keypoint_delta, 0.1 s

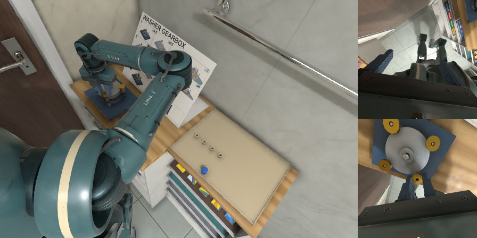R -248 585 518, 0 100 0, 98 0 -19, 23. L -593 226 286, 0 100 0, 100 0 2, 110. Base. Camera 679, 6 82 57, 100 -8 0

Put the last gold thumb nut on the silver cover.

R500503500510500498490500502 B500500500
